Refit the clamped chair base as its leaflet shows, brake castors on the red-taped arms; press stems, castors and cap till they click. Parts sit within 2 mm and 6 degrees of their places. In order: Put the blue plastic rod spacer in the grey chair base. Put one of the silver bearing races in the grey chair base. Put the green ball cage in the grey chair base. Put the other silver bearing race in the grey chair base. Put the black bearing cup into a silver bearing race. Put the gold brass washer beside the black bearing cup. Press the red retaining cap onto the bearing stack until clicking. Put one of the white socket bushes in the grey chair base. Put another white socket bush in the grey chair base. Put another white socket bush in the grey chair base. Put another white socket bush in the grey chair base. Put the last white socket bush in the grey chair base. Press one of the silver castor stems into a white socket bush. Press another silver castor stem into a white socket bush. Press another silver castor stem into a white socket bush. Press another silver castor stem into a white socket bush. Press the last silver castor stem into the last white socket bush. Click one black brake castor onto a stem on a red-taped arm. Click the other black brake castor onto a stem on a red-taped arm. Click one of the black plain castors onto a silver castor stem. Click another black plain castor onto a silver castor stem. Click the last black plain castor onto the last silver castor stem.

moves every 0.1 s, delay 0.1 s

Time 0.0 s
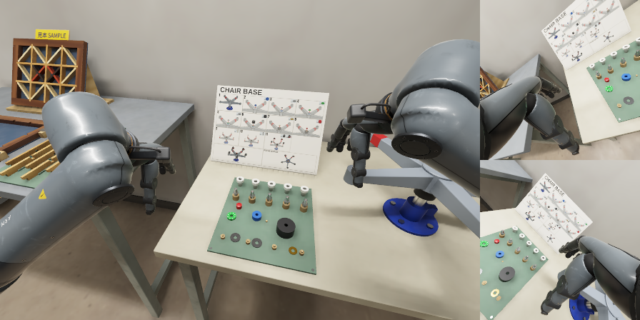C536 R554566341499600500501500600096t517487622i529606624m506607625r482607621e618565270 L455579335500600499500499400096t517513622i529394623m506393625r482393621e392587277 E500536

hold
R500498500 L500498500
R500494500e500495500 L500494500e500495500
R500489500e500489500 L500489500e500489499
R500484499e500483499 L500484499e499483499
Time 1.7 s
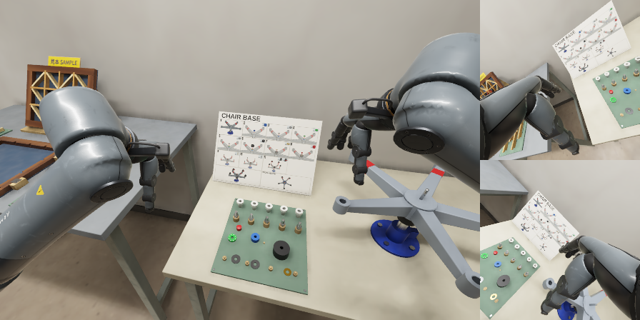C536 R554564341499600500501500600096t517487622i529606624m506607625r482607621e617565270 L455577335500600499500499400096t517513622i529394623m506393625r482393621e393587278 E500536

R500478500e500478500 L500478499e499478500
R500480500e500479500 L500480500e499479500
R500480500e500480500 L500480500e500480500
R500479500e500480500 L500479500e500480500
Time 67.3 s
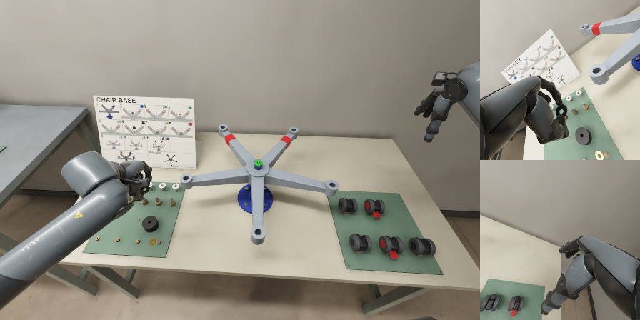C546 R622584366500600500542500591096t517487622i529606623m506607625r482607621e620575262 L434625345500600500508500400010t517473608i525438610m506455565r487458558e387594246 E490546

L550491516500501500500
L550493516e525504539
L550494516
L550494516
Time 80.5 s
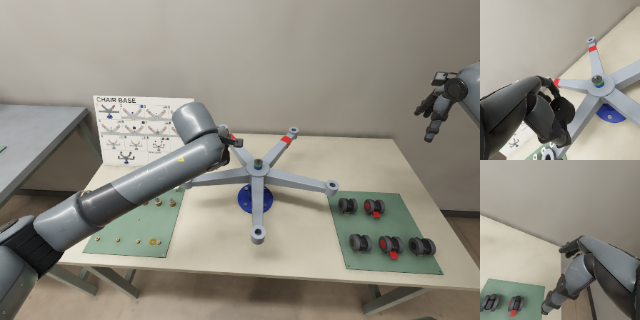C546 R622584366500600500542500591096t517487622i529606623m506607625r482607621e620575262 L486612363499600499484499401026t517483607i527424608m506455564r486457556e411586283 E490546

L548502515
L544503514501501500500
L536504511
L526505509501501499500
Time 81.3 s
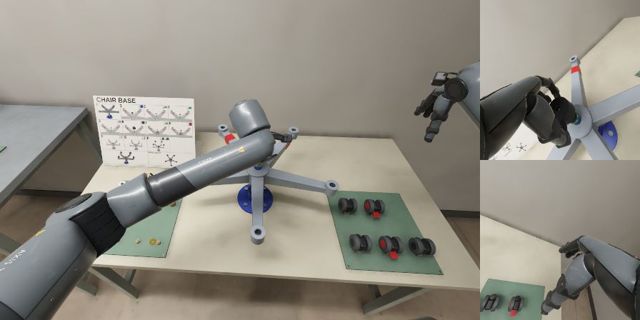C546 R622584366500600500542500591096t517487622i529606623m506607625r482607621e620575262 L512616371500600500480500402026t517483607i527424608m506455564r486457556e435583293 E490546

hold
hold
hold
hold
L499504499
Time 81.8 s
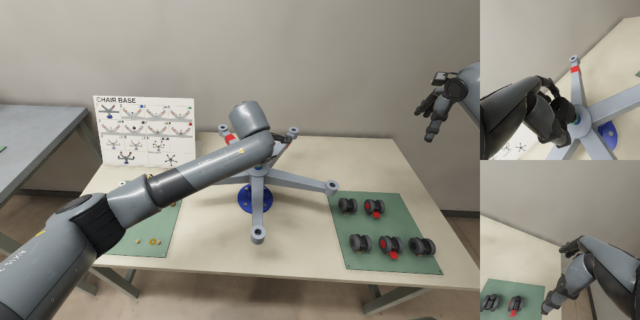C546 R622584366500600500542500591096t517487622i529606623m506607625r482607621e619575262 L512616371500600500480500402026t517483607i527424608m506455564r486457556e435583293 E490546

L500508499
L500509499
L501508499501500500500e498501499
L500510500
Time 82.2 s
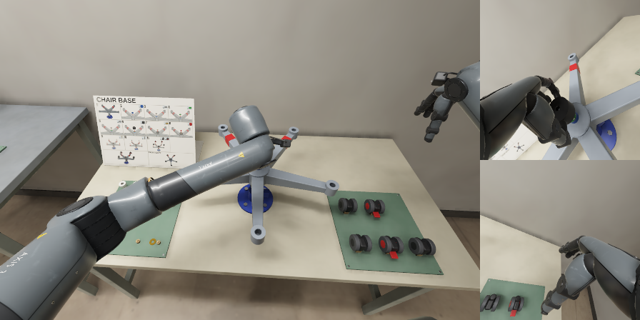C546 R622584366500600500542500591096t517487622i529606623m506607625r482607621e619575262 L512620371500600501480501402026t517483607i527424608m506455564r486457556e435585293 E490546

L499512500
L499514499t503490498
L500515499
L500514500
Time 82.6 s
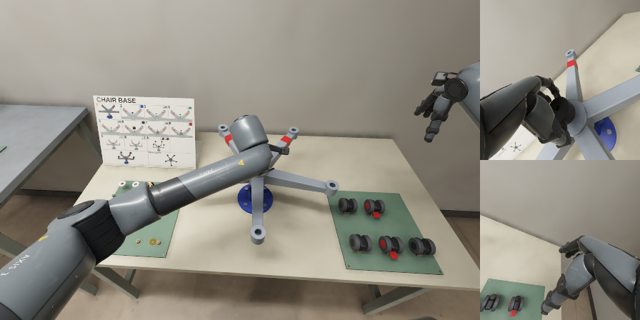C546 R622584366500600500542500591096t517487622i529606623m506607625r482607621e620575262 L512626371500600501480501402027t517483608i527424608m506455564r486457556e435587291 E490546

L500511500
L500506500
hold
hold
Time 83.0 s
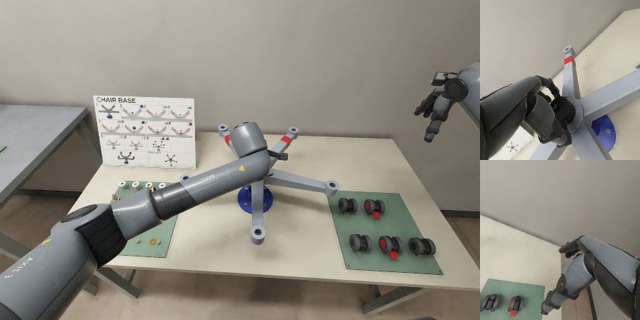C546 R622584366500600500542500591096t517487622i529606623m506607625r482607621e619575262 L512629371500600501480501402027t518483608i527424608m506455564r486457556e435588291 E490546

Lt501493499i499507499
Lt501498500i500503500
Lt500501500i500499500
Lt500501500
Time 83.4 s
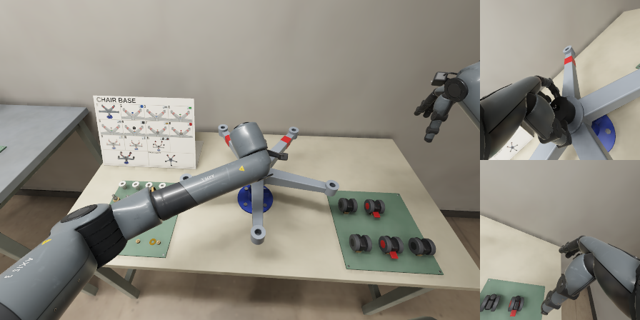C546 R622584366500600500542500591096t517487622i529606623m506607625r482607621e619575262 L512629371500600501480501402028t518484608i527423609m506455564r486457556e435588291 E490546

Lt500502500i500498500
Lt500503501i500498502
Lt500507507i500495508m500500502r500501502
Lt499507508i500495508m500501506r500501505
Lm500500506r500503506
Lt500502502i500499501m500500506r500502506
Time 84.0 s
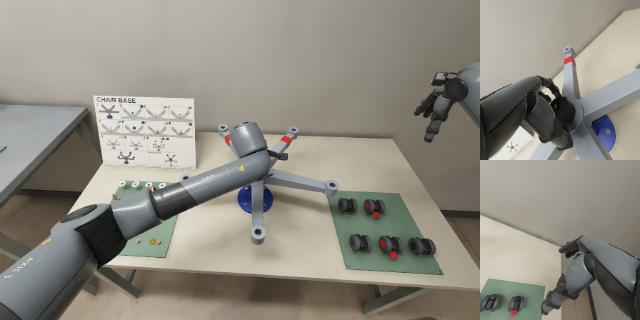C546 R622584366500600500542500591096t517487622i529606623m506607625r482607621e619575262 L512629371500600501480501402038t517491615i527417617m506456567r487458559e435588291 E490546

Lm500500506r500501505
Lr500500504
hold
hold
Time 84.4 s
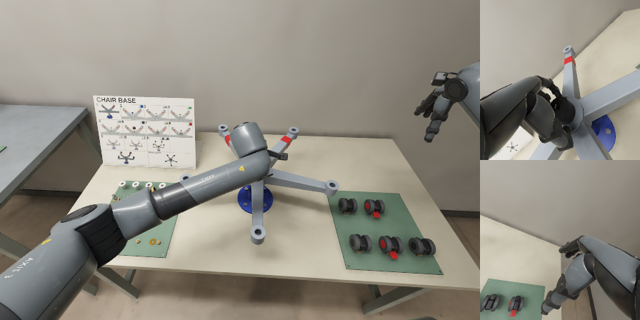C546 R622584366500600500542500591096t517487622i529606623m506607625r482607621e619575262 L512629371500600501480501402039t517492615i527416617m506456574r487460566e435588291 E490546

L500499500
L500494500
L500488500
L500481499
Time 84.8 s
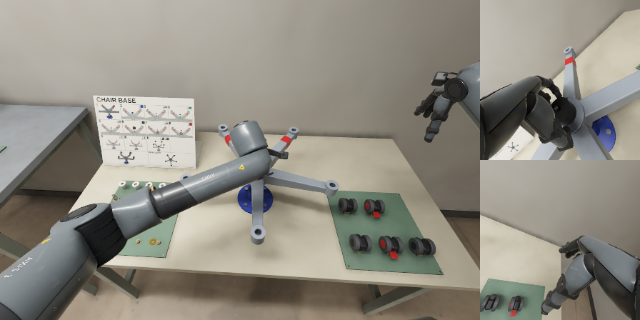C546 R622584366500600500542500591096t517487622i529606623m506607625r482607621e619575262 L512626371500600501480501402039t517492615i527416617m506456574r487460566e435587291 E490546

L500476499
L499473500
L499474500
L500479500e499489506
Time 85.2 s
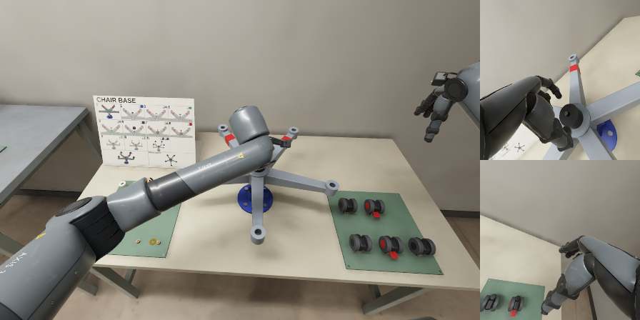C546 R622584366500600500542500591096t517487622i529606623m506607625r482607621e619575262 L512616371500600501480501402039t517492615i527416617m506456574r487460566e435584293 E490546

L500485500
L499493500
hold
hold
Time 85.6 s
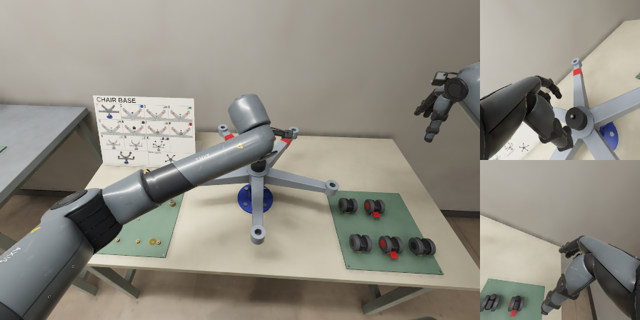C546 R622584366500600500542500591096t517487622i529606623m506607625r482607621e619575262 L512611371500600501480501402039t517492615i527416617m506456574r487460566e434581294 E490546

hold
L496499496t500494493i500505493
L491499491t500488492i499511492
L483504484t500488493i499511493
L476510478t500499500i500500499
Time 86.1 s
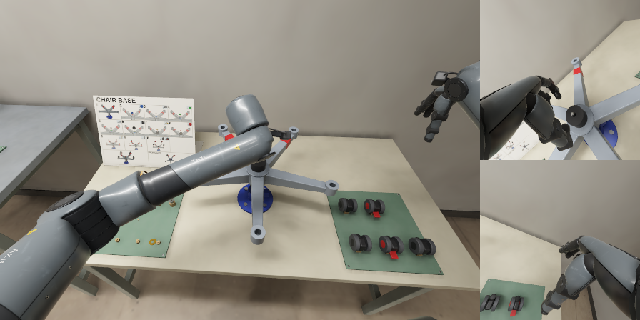C546 R622584366500600500542500591096t517487622i529606623m506607625r482607621e619575262 L509611368500600501480501402028t517484609i527424610m506456574r487460566e429584292 E490546

L470515472499500500500t501495498i500504498m500500499r500500499
L466518468t500497500i500503500m500500501r500500501
L465520467499501500500t500497498i500505499m500500499r500499500
L464521468t500495499i500506499m500500497r500499498e462511469
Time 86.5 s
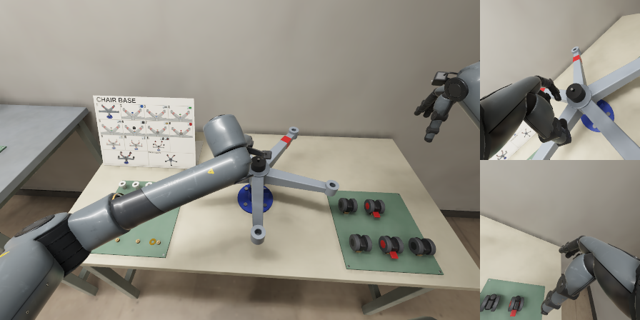C546 R622584366500600500542500591096t517487622i529606623m506607625r482607621e620575262 L496618356500600501480501402020t518479608i526429609m506456574r487460566e414592281 E490546

L463521470t499500500i500500501m500500501r500500501e463508468
L462522471t500498499i500503499m500500501r500501500e464507464
L460523473t500501501i500498501r500501502e466504462
L459522477499501500500m500500501
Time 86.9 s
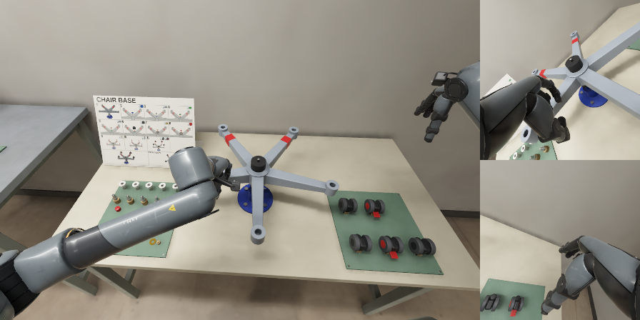C546 R622584366500600500542500591096t517487622i529606623m506607625r482607621e620575262 L480627343500600501479501402017t517477607i526432608m506456574r487460566e398594266 E490546

L458522480
L456522482
L455522484
L454521487
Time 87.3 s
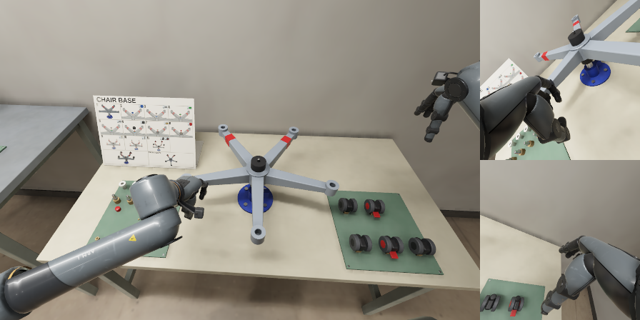C546 R622584366500600500542500591096t517487622i529606623m506607625r482607621e620575262 L461637334500600500478501402018t517477608i526430609m506456575r487460567e386592248 E490546

L454522490500501500500e479480469
L454523492
L455526493
L458529493
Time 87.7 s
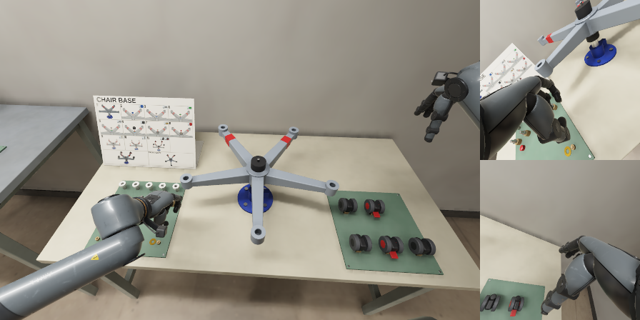C546 R622584366500600500542500591096t517487622i529606623m506607625r482607621e620575262 L441647330500600501477501403018t517477608i526430609m506456575r487460567e378584235 E490546

L463534493499501501500
L470537495
L480535497500500500500
L489530498
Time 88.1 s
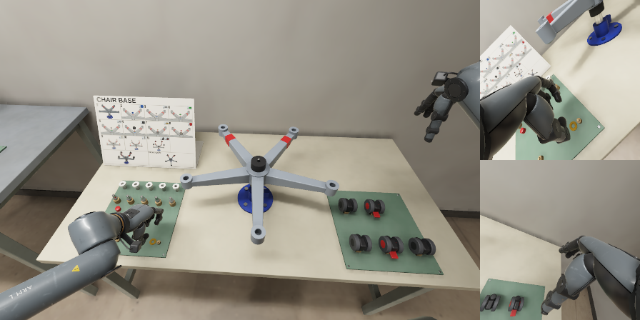C546 R622584366500600500542500591096t517487622i529606623m506607625r482607621e620575262 L426662327500600500476500403018t517477608i526430609m506456575r487460567e378584230 E490546

L496522498
L499514499
L501507500
hold
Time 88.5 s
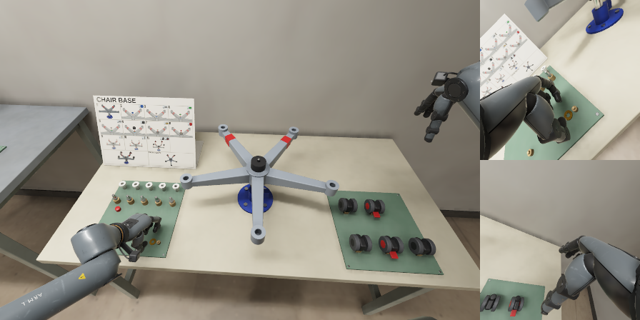C546 R622584366500600500542500591096t517487622i529606623m506607625r482607621e620575262 L424670327500600500476500403018t517477608i526430609m506456575r487460567e380588230 E490546

hold
hold
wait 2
L500504500500501500500
L499509501
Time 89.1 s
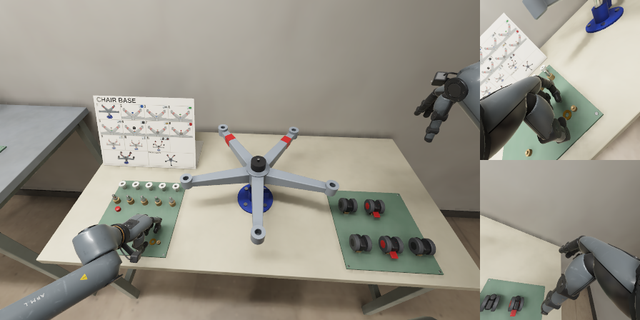C546 R622584366500600500542500591096t517487622i529606623m506607625r482607621e620575262 L424671327500600500476500403018t517477608i526430609m506456575r487460567e380588230 E490546

L499513501
L500513500
L500511499
L500508499
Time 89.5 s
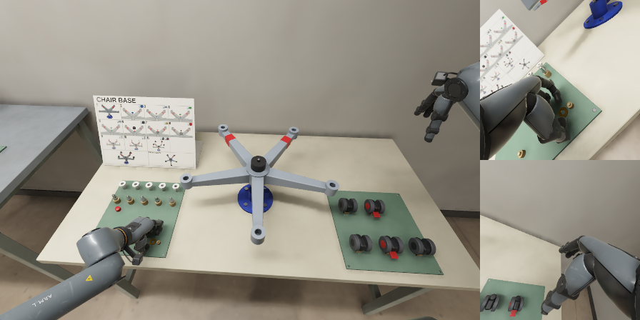C546 R622584366500600500542500591096t517487622i529606623m506607625r482607621e620575262 L424676327500600500475500403018t517477608i526430609m506456575r487460567e382591230 E490546

L500504500
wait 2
Lt500497500i500503500
R500500500 Lt500495500i500505500
hold
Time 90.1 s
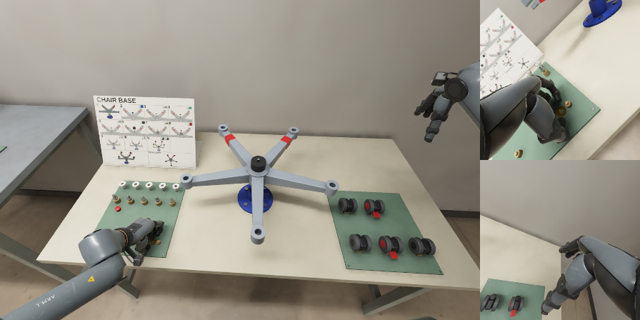C546 R622584366500600500542500591096t517487622i529606623m506607625r482607621e619575262 L424677327500600500475500403017t517477608i526431609m506456575r487460567e382592231 E490546

L500502500i500505500
Li500505500
Li500505500
R499500501 Lt500498500i500505500
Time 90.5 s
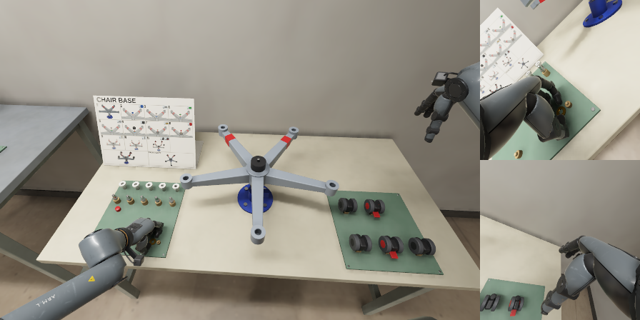C546 R622584366500600500542500591096t517487622i529606623m506607625r482607621e619575262 L424677327500600500476500403009t517473607i525437609m506456575r487460567e382592231 E490546

Lt500497500i500505500
Lt500498500i500502500
L499502499i500501499m500500499r500499499
Lt500497499i500503498m500500497r500500497
hold
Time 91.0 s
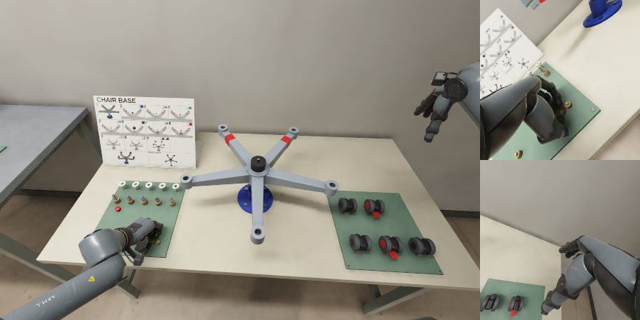C546 R622584366500600500542500591096t517487622i529606623m506607625r482607621e619575262 L424677327500600500475500403007t518472608i525440609m506456575r487460567e382592231 E490546

L499500500t500497499i500505498m500500497r500500497
L499495500m500500497r500500497
L500488500
L500481500m500500497r500500497
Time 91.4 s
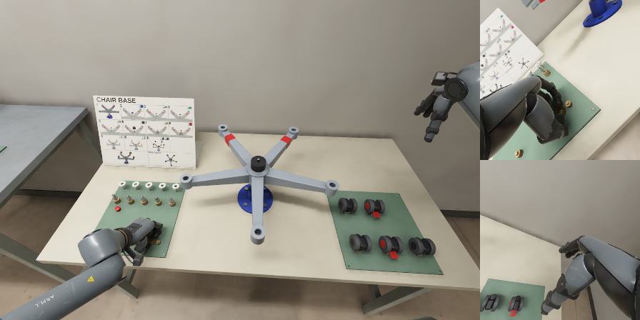C546 R622584366500600500542500591096t517487622i529606623m506607625r482607621e620575262 L424675327500600500476500403007t517472608i525440609m506456571r487460563e381590230 E490546

L501476500500501500500
L502467501m500500497r500500497e488477503
L504459502500502500500
L508453504t501496498m500500497r500499498
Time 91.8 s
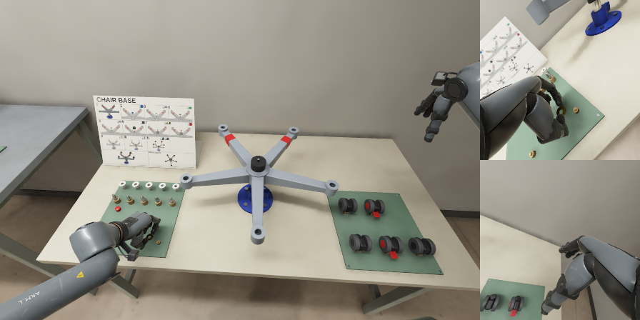C546 R622584366500600500542500591096t517487622i529606623m506607625r482607621e620575262 L425663327500600500474500403007t517472608i525440609m506456568r487460560e376581231 E490546

L512451506500502500500
L517451509499502500500
L521454511499502500500
L526457513500502500500
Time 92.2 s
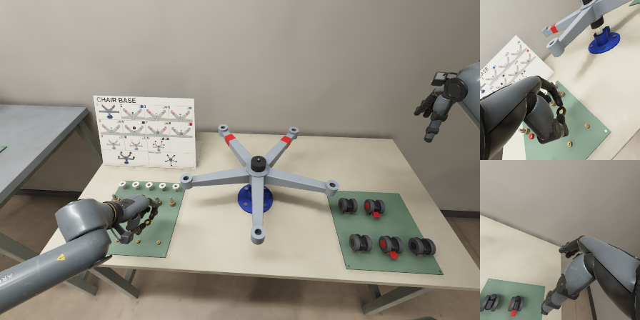C546 R622584366500600500542500591096t517487622i529606623m506607625r482607621e620575262 L431642330500600500472500404007t517471608i525440609m506456565r487459558e374573236 E490546

L531461515500503500500
L536465518500503500500
L539470520500503500500e512506538
L541476521500503500500
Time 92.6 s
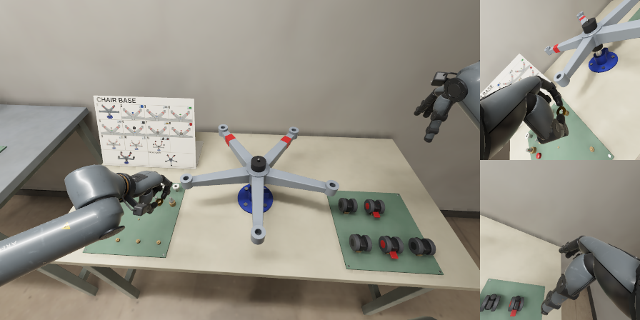C546 R622584366500600500542500591096t517487622i529606623m506607625r482607621e620575262 L445626337500600500468500405007t517471608i525440609m506456565r487459558e377574249 E490546

L543480522500503500500
L545483522500503500500
L545486523500503500500
L546490523
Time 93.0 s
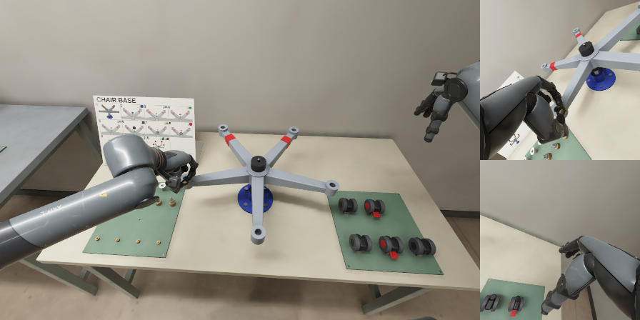C546 R622584366500600500542500591096t517487622i529606623m506607625r482607621e620575262 L464617347500600500463500407007t517471608i525440609m506456565r487459558e388578268 E490546

L547491523501502500500
L546493522501503500500e535499535
L546493523501503500500e537496533
L546495523500503499500e538495529
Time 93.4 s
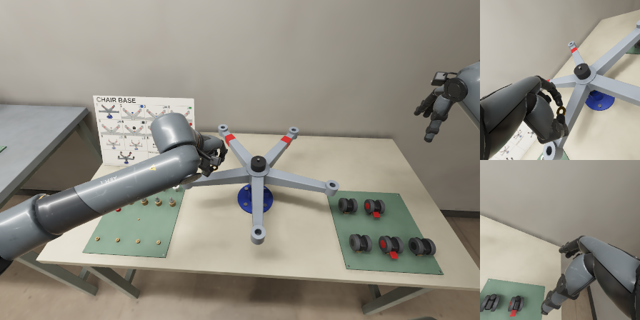C546 R622584366500600500542500591096t517487622i529606623m506607625r482607621e620575262 L484614357499600500460499408007t517471608i525440609m506456565r487459558e404578284 E490546

L546497523500503499500
L545500523501503500500
L541504521
L532509516
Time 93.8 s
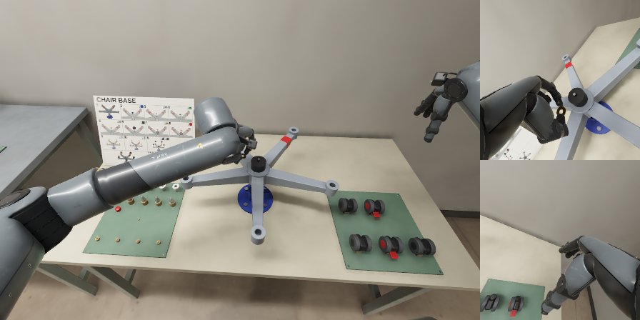C546 R622584366500600500542500591096t517487622i529606623m506607625r482607621e619575262 L504613367499600499456499410007t517471608i525440609m506456565r487459558e423576294 E490546

L522513511
L510514506501501499500
L502512503
L499507501
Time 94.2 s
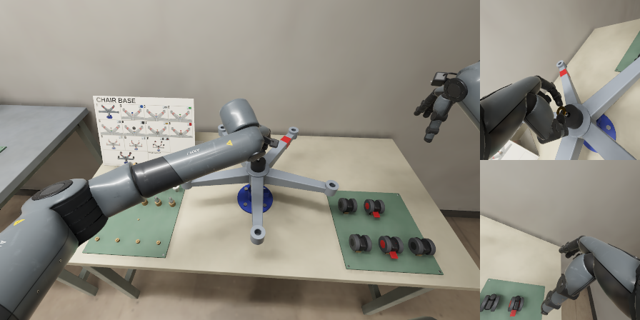C546 R622584366500600500542500591096t517487622i529606623m506607625r482607621e619575262 L513619371500600499455499411007t517471608i525440609m506456565r487459558e429577295 E490546

hold
hold
hold
hold
L500504500
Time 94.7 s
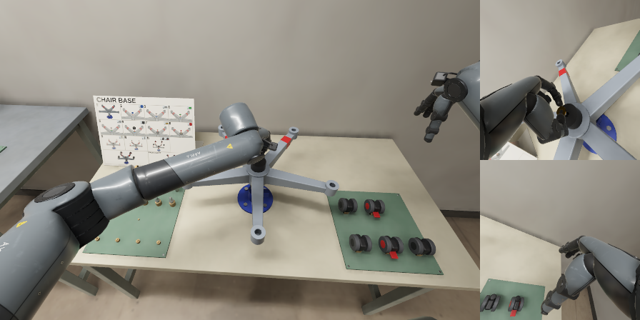C546 R622584366500600500542500591096t517487622i529606623m506607625r482607621e619575262 L513620371500600500455500411007t517471608i525440609m506456565r487459558e429578295 E490546

L500508500499500500500
R501500499 L501509499
L501508499
L500508500
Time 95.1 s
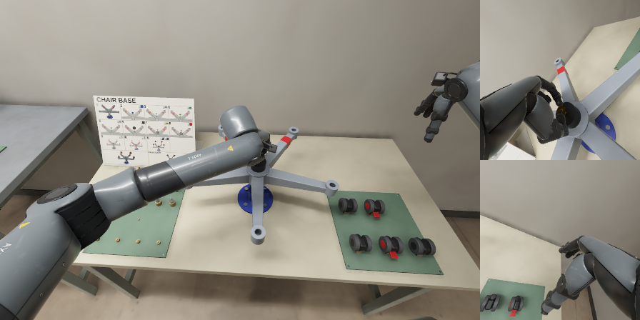C546 R622584366500600500542500591096t517487622i529606623m506607625r482607621e620575261 L513623371500600499455499411007t517471608i525440609m506456565r487459558e430579295 E490546

L500507500
L500504500
R499500501 L499502500
hold
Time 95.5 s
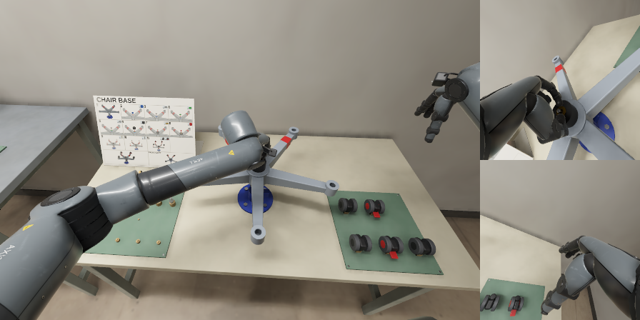C546 R622584366500600500542500591096t517487622i529606623m506607625r482607621e620575262 L513625371500600499455499411007t517471608i525440609m506456565r487459558e430580294 E490546

hold
Lt501497499i500504499r500499500
Lt500499500i500501500
Lt500501500i500499500r500501500
